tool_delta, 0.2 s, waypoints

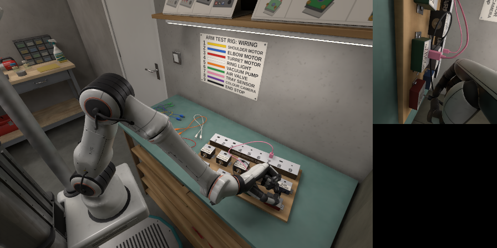R 310 660 397, 82 46 -33, 38 -3 92, 0, tips 23 52 156, 26 78 158, 10 64 89, -15 61 79, -32 60 72. Base. Camera 731, -4 60 80, 100 7 0

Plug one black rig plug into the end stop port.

R501504497500500500500t503512494i502488493m500500499r500500501l501500500 B500500500
